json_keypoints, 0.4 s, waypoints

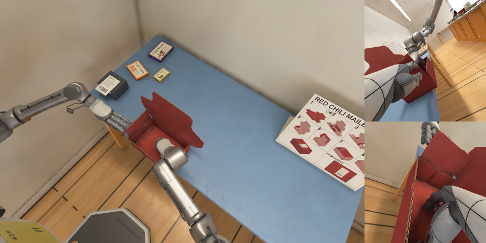R 594 -3 820, 0 -3 -100, 38 92 -3, 75, tips 11 6 134, 25 96 135, 7 97 135, -11 97 131. L 545 272 867, 4 -36 -93, -12 93 -36, 40, tips 30 -104 101, 29 -155 104, 5 -167 109, -19 -156 105. Base. Camera 367 -247 1828, 38 25 -89, 60 -80 3
{"right": {"points": [593.6, 1.0, 939.5, 575.8, -46.2, 820.8, 612.1, 41.1, 818.3], "thumb": [11.2, 5.7, 134.2], "index": [24.7, 96.5, 135.5], "middle": [6.6, 96.6, 135.2], "ring": [-11.2, 96.8, 130.9]}, "left": {"points": [540.2, 314.6, 978.5, 541.8, 299.9, 855.7, 549.1, 244.0, 877.3], "thumb": [30.4, -104.3, 101.3], "index": [29.1, -154.7, 104.2], "middle": [5.3, -167.0, 108.6], "ring": [-19.4, -156.3, 104.9]}, "base": [0.0, 0.0, 0.000]}

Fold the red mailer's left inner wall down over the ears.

{"right": {"points": [594.0, 2.8, 926.9, 572.7, -49.3, 810.5, 609.2, 39.3, 803.8], "thumb": [11.0, 5.9, 134.2], "index": [24.1, 94.4, 135.7], "middle": [7.6, 102.1, 137.3], "ring": [-11.1, 96.9, 130.9]}, "left": {"points": [541.5, 312.5, 977.5, 543.0, 297.7, 854.8, 550.2, 242.3, 876.1], "thumb": [30.6, -104.2, 101.4], "index": [29.2, -155.4, 103.7], "middle": [5.3, -165.9, 108.3]}}
